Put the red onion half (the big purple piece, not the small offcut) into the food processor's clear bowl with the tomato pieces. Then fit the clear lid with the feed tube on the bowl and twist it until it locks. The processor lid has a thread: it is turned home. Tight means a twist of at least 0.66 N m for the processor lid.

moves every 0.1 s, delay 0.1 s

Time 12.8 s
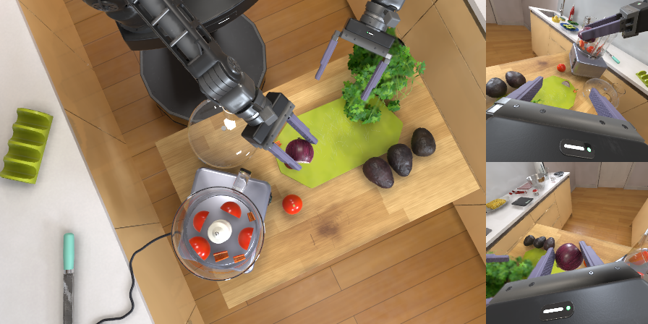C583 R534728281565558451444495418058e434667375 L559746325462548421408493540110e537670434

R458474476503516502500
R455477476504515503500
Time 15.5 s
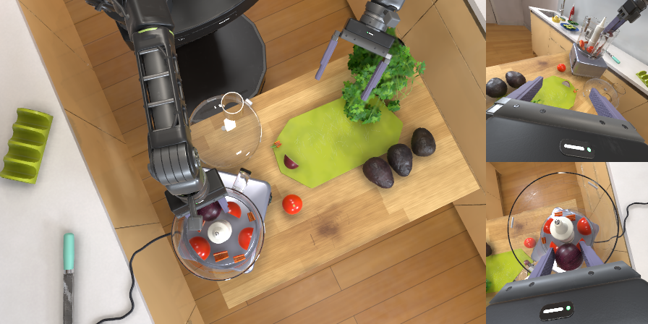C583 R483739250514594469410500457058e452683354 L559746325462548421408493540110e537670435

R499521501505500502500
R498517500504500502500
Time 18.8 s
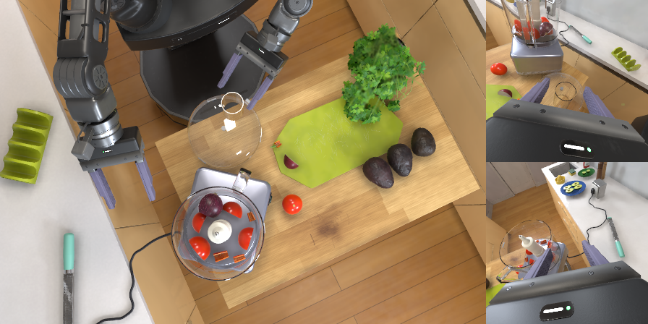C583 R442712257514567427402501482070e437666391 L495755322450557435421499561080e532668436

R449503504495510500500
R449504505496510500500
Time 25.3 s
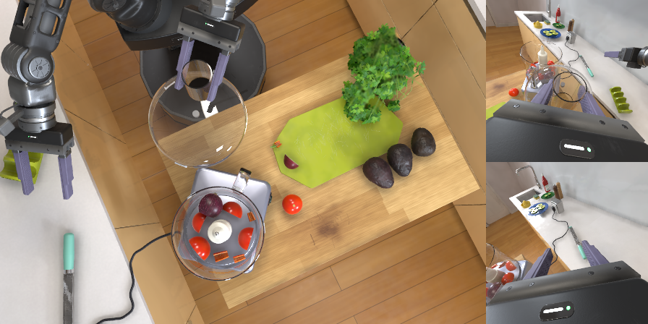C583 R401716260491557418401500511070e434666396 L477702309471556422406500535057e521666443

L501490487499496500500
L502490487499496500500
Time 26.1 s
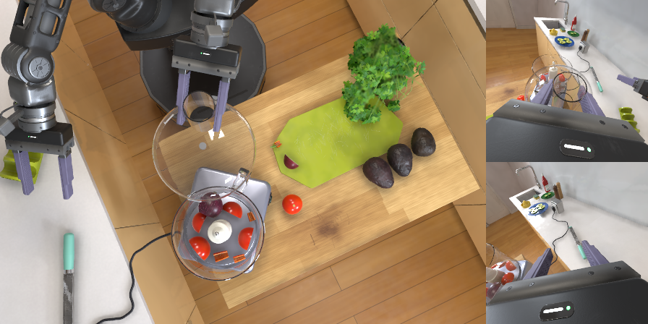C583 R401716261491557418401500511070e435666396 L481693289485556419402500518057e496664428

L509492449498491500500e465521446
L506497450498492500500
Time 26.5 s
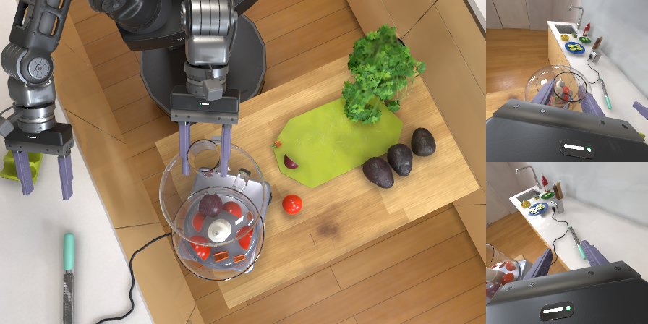C583 R401716260491557418401500511070e434666396 L484691266496556417400500505057e481673404

L501513467e495523466
L499513478498499499500e497516479
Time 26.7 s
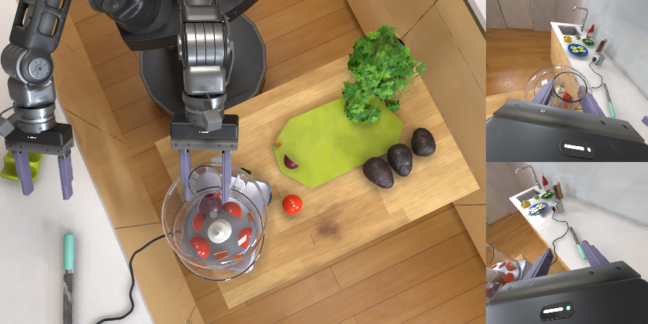C583 R401716260491557418401500511070e434666396 L484694256498556417400500502057e480679393

L500512488
L501507496
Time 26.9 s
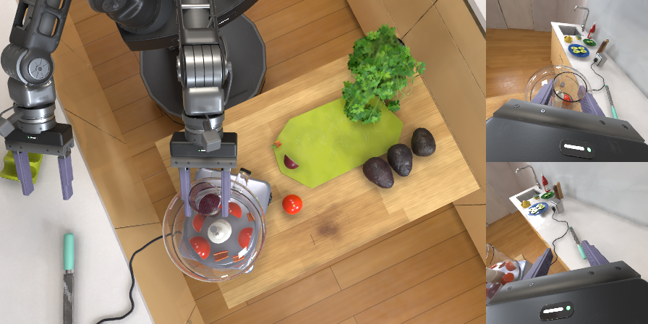C583 R401716260491557418401500511070e434666396 L484698250499556417400500501057e479683388

L501502501
L501498502
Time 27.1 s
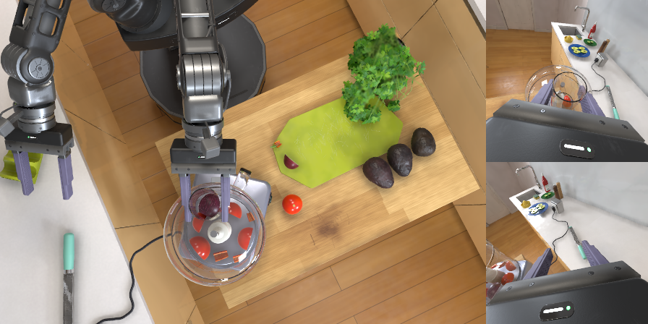C583 R401716260491557418401500511070e434666396 L484700248499555417400500501057e479684387

hold
hold
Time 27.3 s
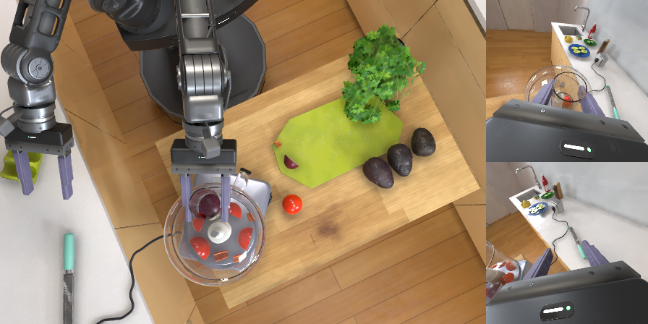C583 R401716260491557418401500511070e434666396 L484701248499555417400500501057e479684387

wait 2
L500498502499500500500
hold
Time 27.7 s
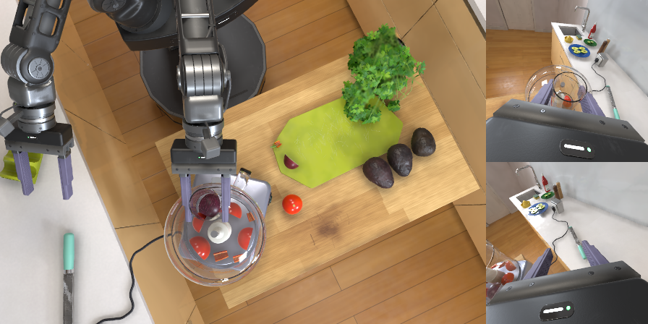C583 R401716260491557419401500511070e434666396 L484700248499555417400500501057e479684387

L500499503499498500500
L500500504500495500500
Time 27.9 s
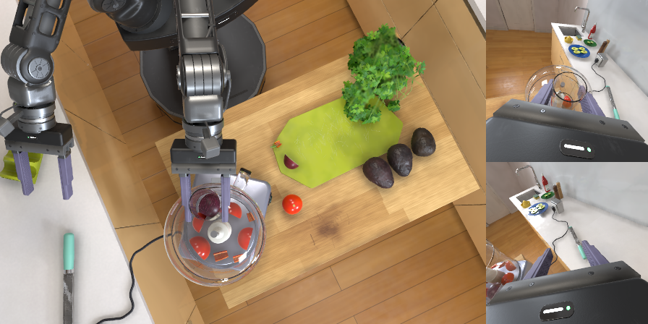C583 R401716260491557419401500511070e434666396 L484700248499555416400500501057e478684387

L500501503500493500500e484512496
L500501501499494500500e479518493
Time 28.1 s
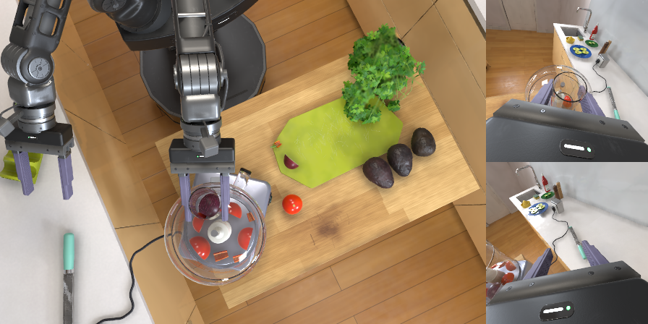C583 R401716260491557419401500511070e434666396 L484701249502555417400500497057e477685388

L499502501499497500500
L500503502
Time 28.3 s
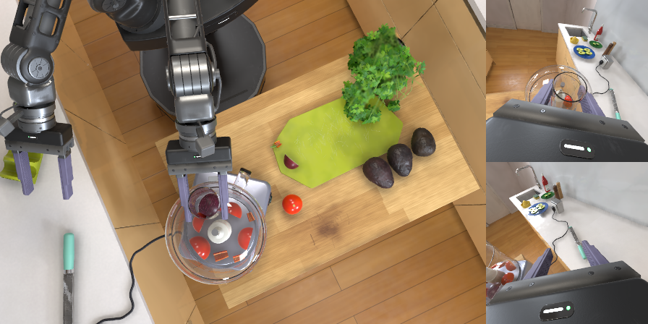C583 R401716260491557419401500511070e435666396 L484702249506555417400500493057e472689386

L501503501
L500503500500500500500
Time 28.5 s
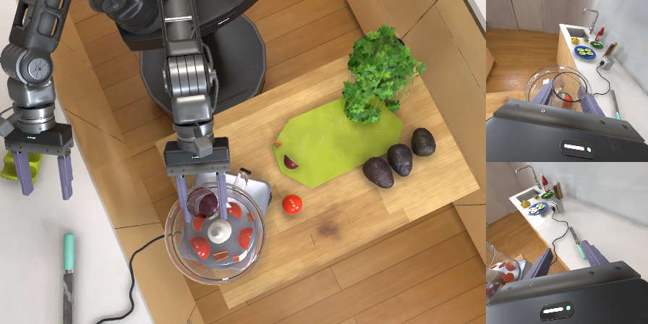C583 R401716260491557419401500511070e435666396 L483703249507555417400500492057e471689386

L500503499501500500500e499507493
L500504499e498507492
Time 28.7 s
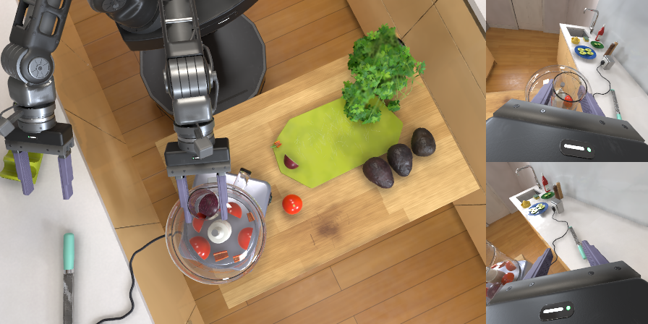C583 R401716260491557418401500511070e435666396 L483703248507555417400501492057e471690386

L501506499501500501500
L501507499502500502500
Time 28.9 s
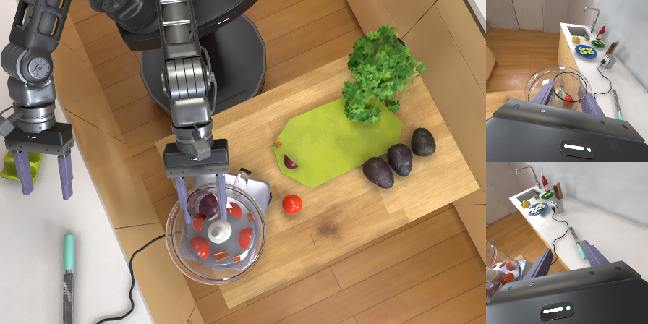C583 R401716260491557418401500511070e435666396 L483704248508556417400502491057e470692384

L502509499
L502510500502500503500
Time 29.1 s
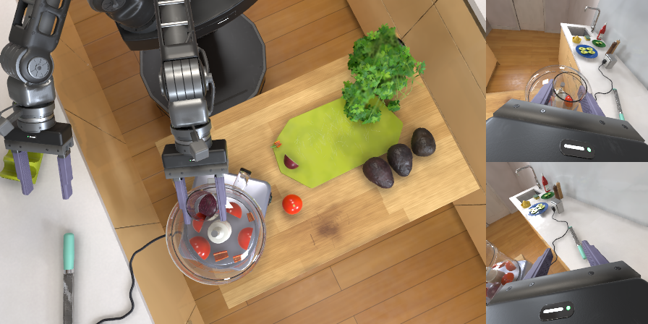C583 R401716261491557418401500511070e434666395 L483704248509556418400503491057e470693384

L503511500
L504512499503500505500
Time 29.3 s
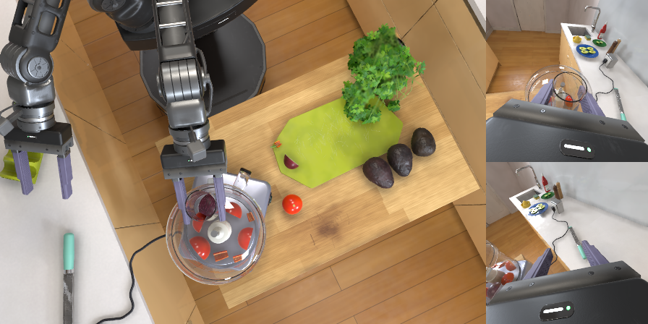C583 R400716261491557418401500511070e434666395 L483704248510556418401505491057e469693384

L502499500500500500500
L502497500
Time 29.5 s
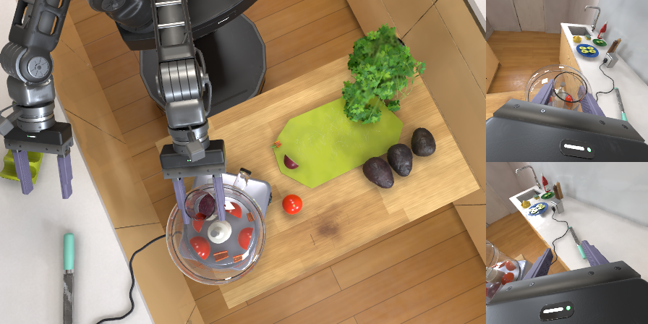C583 R400716261491557418401500511070e435666396 L482705248510556418401505491057e469693384

hold
hold
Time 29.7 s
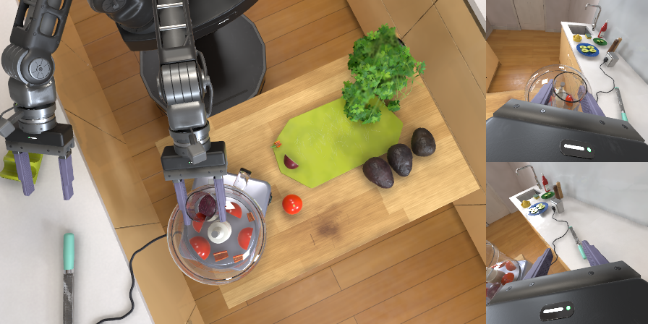C583 R401716260491557419401500511070e435666396 L483705248510557418401505491057e469693384

L500497502
hold
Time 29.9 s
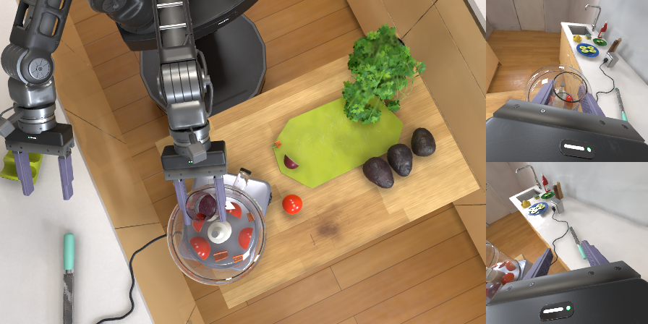C583 R401716260491557419401500511070e435666396 L483705248510556418401505491057e469693384

L501499502499500500500
L501498502499501500500
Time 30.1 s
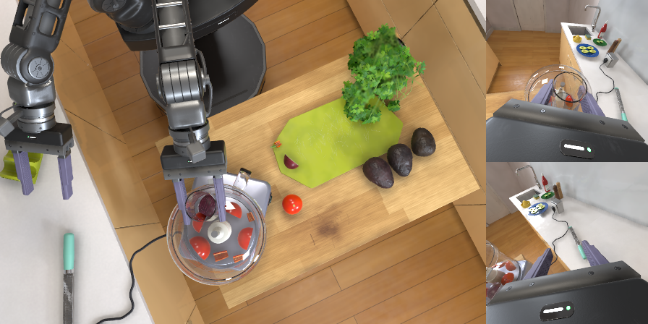C583 R401716260491557419401500511070e435666396 L483705248510556418401505491057e469693384

L501496502499502500500
L502495502499503500500
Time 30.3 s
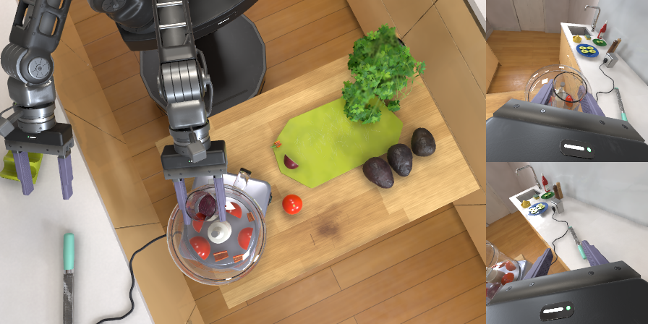C583 R401716260491557419401500511070e435666396 L483705248510556418400505492057e469693384

L502496502499504500500
L502497502499504499500
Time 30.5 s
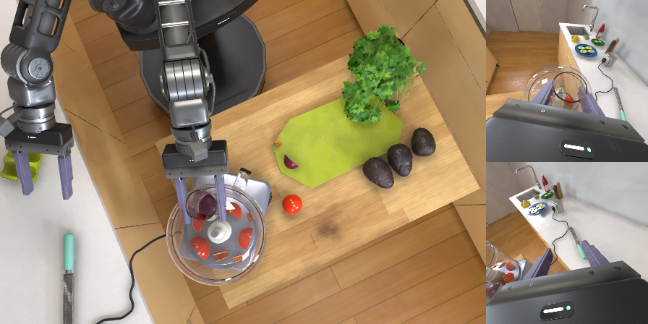C583 R401716260491557419401500511070e435666396 L483704248508556417400505494057e470692385

hold
hold
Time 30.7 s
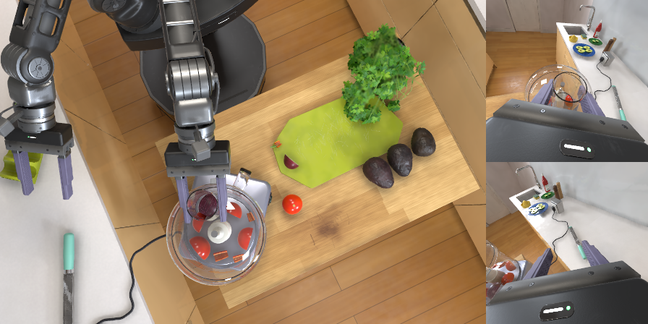C583 R401716260491557418401500511070e435666396 L483704248505556417400505497057e471691385

hold
hold
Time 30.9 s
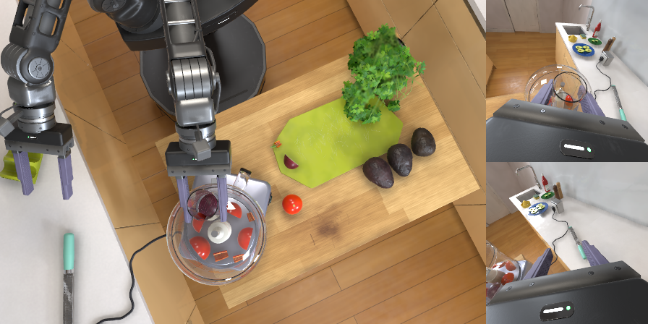C583 R401716260491557419401500511070e435666396 L483704248505556417400505497057e471691385

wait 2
L501499501499500500500
hold
L502500501499500501500
L503500501
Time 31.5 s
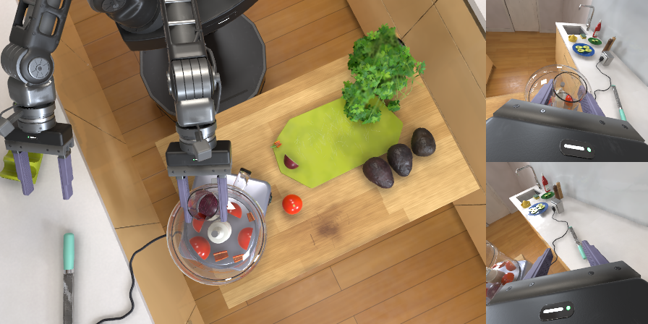C583 R401716260491557419401500511070e435666396 L483704248505556417400505497057e471691385

L503501501500500501500
L503501500500500501500
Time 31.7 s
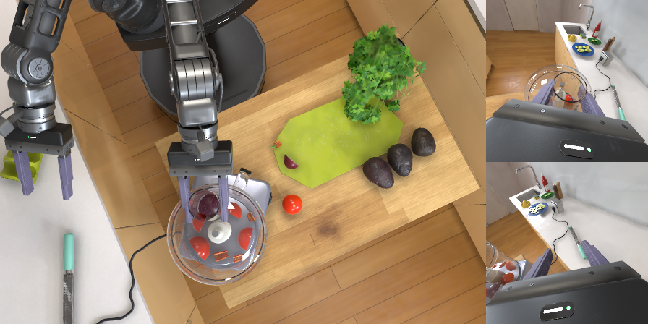C583 R401716260491557419401500511070e435666396 L484705248504556417400503498057e471690385

L502501500500500502500
L502501501500500502500
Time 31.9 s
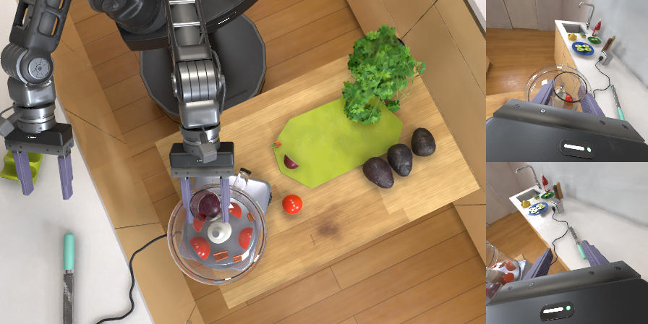C583 R401716260491557419401500511070e435666396 L484705248503557418400502498057e472690385

L501503501500500501500
L500504501
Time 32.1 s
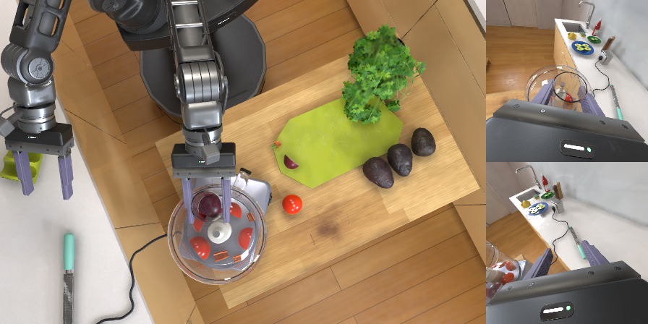C583 R401716260491557419401500511070e435666396 L484706248502558418400500498057e473690384

L500503501500500500500
L501502501
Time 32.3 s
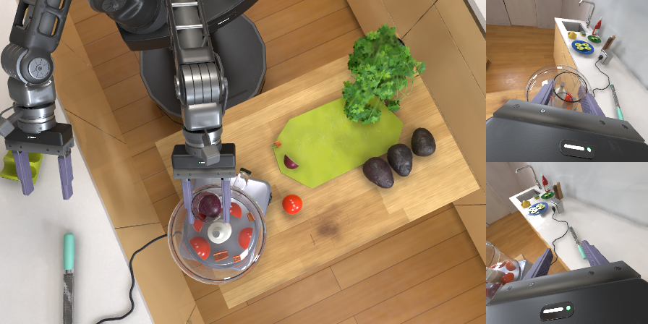C583 R401716260491557419401500511070e435666396 L484707248502558419400500498057e472690384

L501502501500500500500
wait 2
L501502501500503500500
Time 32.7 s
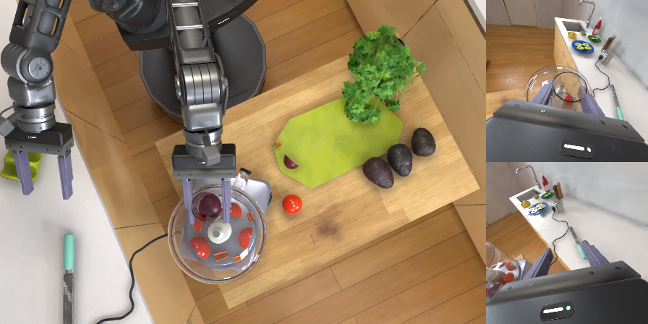C583 R401716260491557419401500511070e435666395 L484707248502558419400500498056e473691384

L502503502500506500500
L504503502501510500500
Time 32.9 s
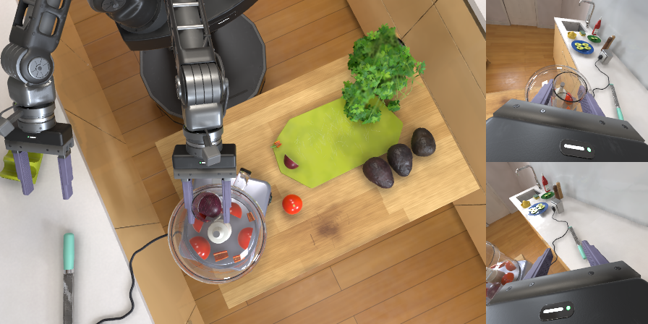C583 R401716260491557418401500511070e434666395 L484707248501558419400500499056e473690384

L505503502501513500500
L505503502501515499500
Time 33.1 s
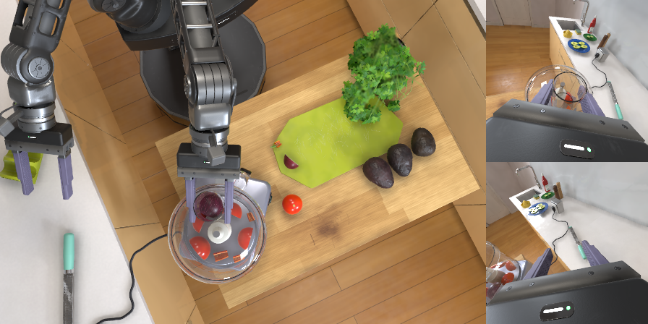C583 R401716260491557418401500511070e434666395 L485707248495558419400500506056e476688384

L505503502500516499500
L505502502500516499500
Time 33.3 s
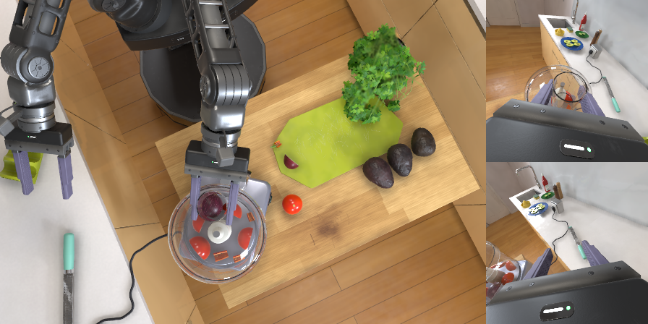C583 R401716261491557418401500511070e434666395 L486707248486558420402500517056e481686384

L505502501500514499500
L504502501500512499500
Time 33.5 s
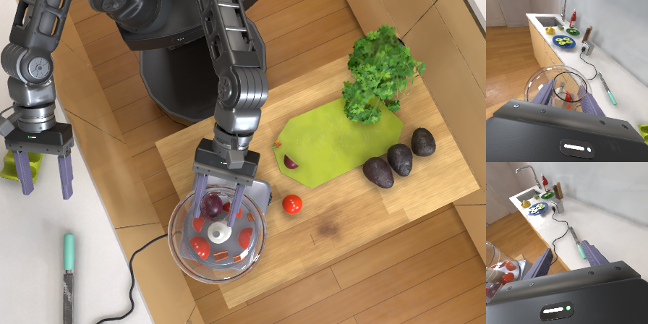C583 R401716260491557418401500511070e434666395 L487707248477558422404500529056e486685383

L504502501500510499500
L504502501500508499500
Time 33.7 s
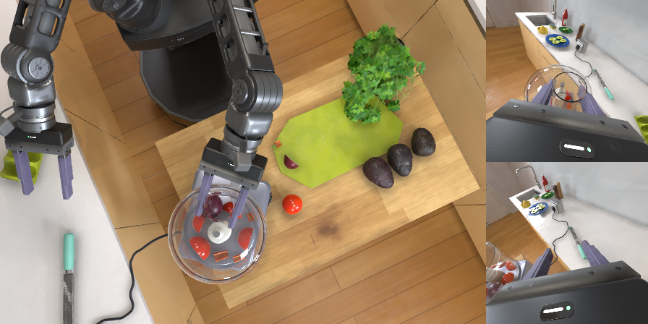C583 R401716260491557418401500511070e434666395 L487707248470558424407500537056e490685381

L504502501500507499500
L504502501500506499500
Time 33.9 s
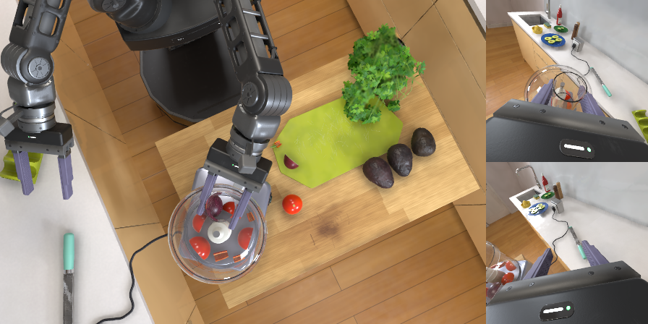C583 R401716260491557418401500511070e434666395 L488707248467558426409500541057e493686379

L505502501500507499500
hold
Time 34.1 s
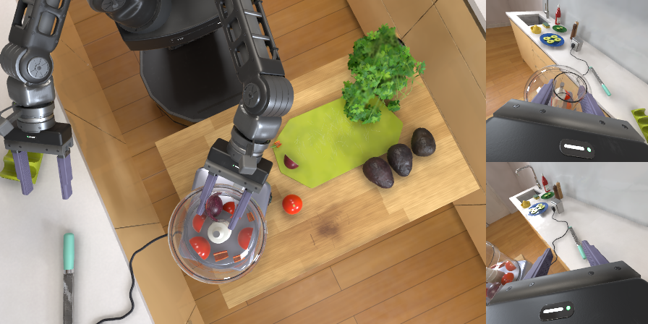C583 R400716260491557418401500511070e434666396 L488707248465558426409500542056e493686379

hold
hold
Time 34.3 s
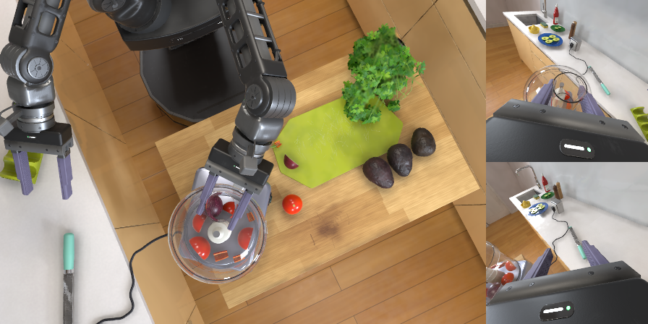C583 R400716260491557418401500511070e435666396 L487707248463558427411500545056e495687378

hold
R501499501
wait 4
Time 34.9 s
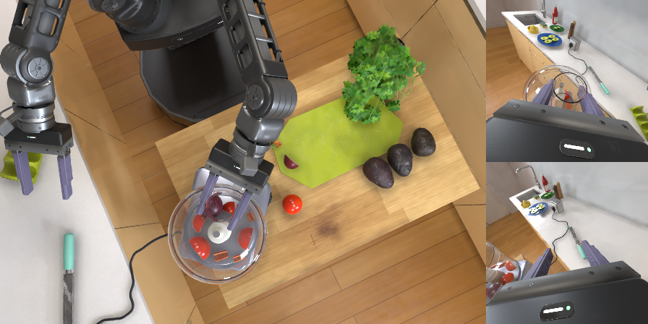C583 R401716260491557418401500511070e435666396 L487707248463558427411500545056e495687378

L501499501499500500500
hold
hold
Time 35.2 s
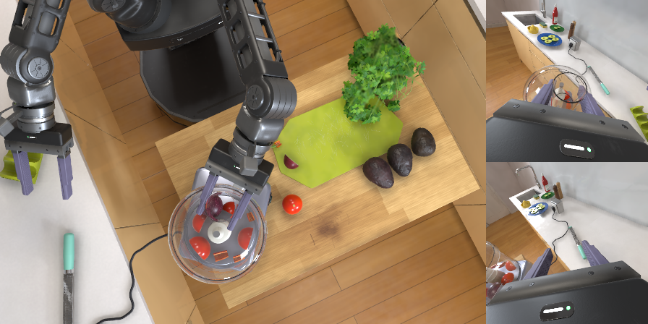C583 R401716260491557418401500511070e435666396 L487707248463558427411500545056e495687378

R500499502 L502499501
L500498502
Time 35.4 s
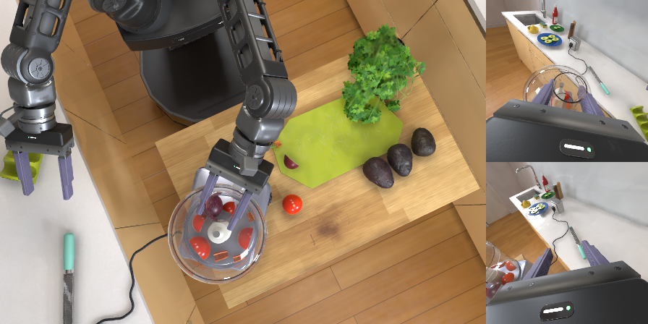C583 R401716260491557419401500511070e435666395 L487707248463558427411500545056e494687378

hold
hold
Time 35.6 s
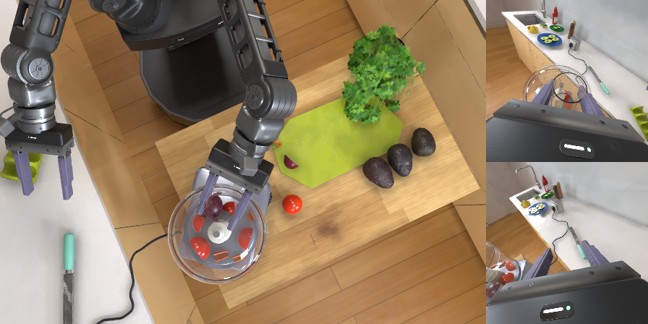C583 R401716260491557419401500511070e435666395 L487707248463558427411500545056e494687378

hold
L500499502500500500534
hold
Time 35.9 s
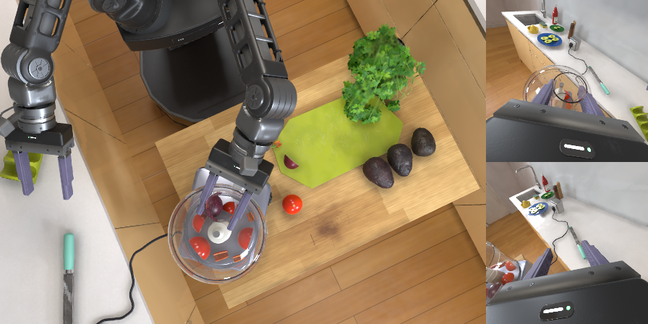C583 R401716260491557419401500511070e435666396 L487707248463558427411500545056e494687378

hold
hold
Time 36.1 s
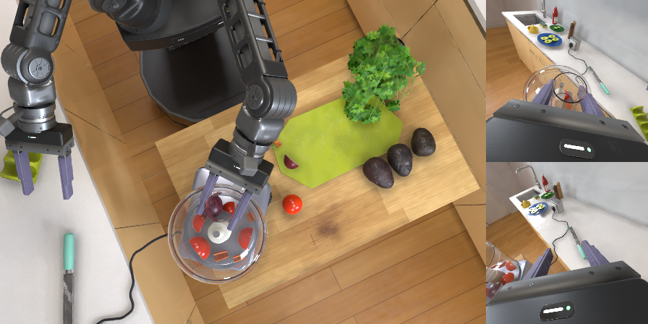C583 R401716260491557419401500511070e435666396 L487707248463558427411500545060e494687378

hold
hold
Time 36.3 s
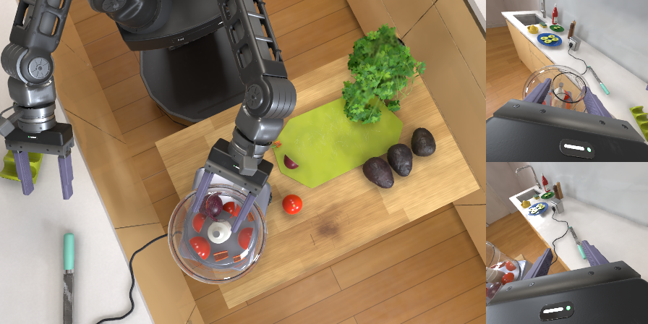C583 R401716260491557418401500511070e435666396 L487707248463558427411500545078e494687378

hold
hold
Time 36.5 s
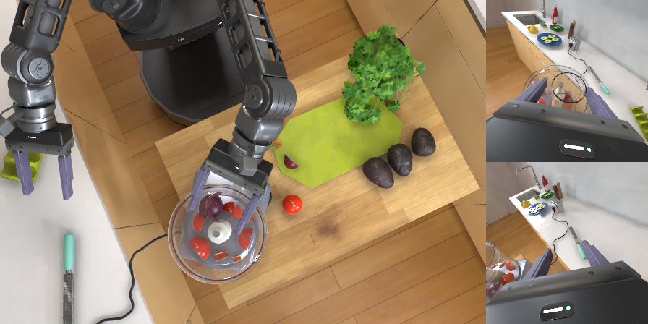C583 R401716260491557419401500511070e435666396 L487707248463558427411500545090e494687378

L502497503
L507492510500502499500
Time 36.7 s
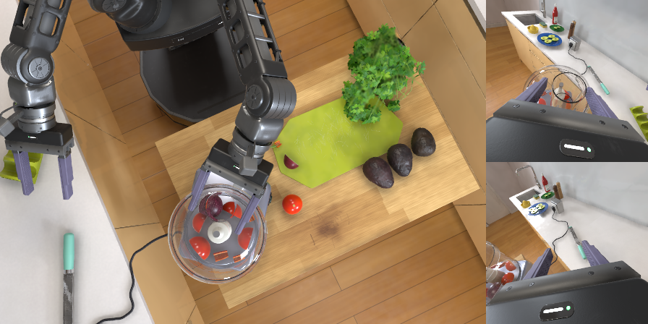C583 R401716260491557419401500511070e435666396 L487707248463558427411500545090e494687378

L512485517
L513477525499499501500
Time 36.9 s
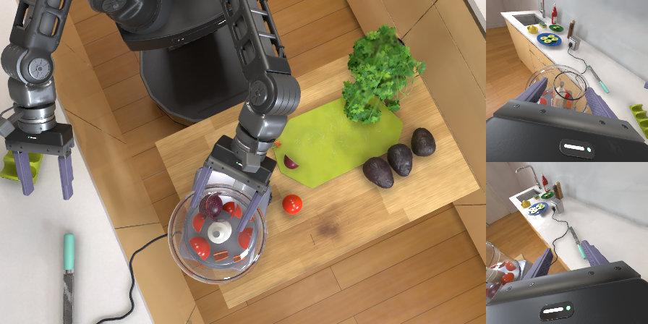C583 R401716260491557419401500511070e435666396 L489705250463558428411501546090e495686379

L513472530
L512472530
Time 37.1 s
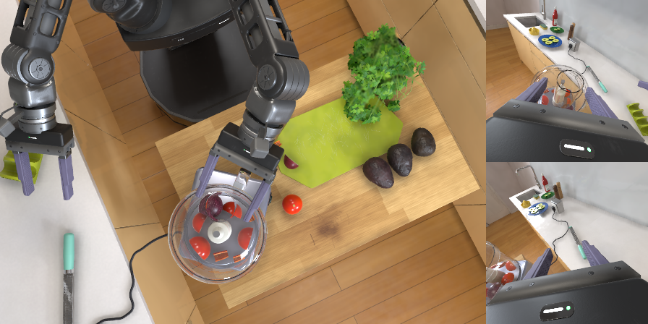C583 R401716260491557419401500511070e435666396 L492700256463557427411500545090e495682384

L512476526
L510481521
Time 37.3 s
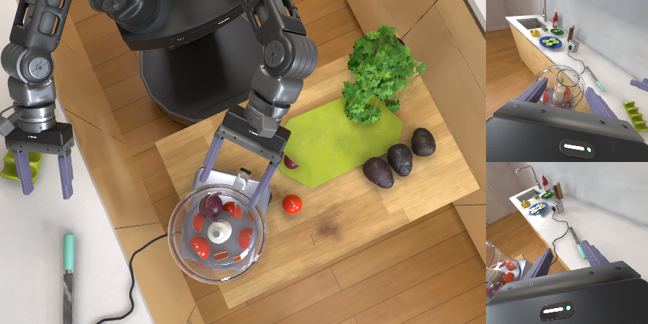C583 R401716261491557418401500511070e435666396 L494694262463557427411500545090e495677389

R500499501 L507486516
L504493509
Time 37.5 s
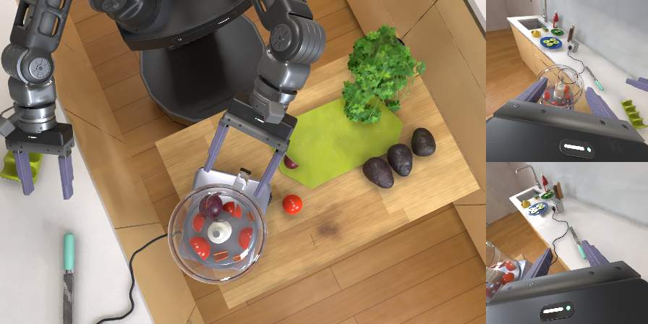C583 R401716260491557419401500511070e435666396 L496690266463557427411500545090e496675393

hold
hold
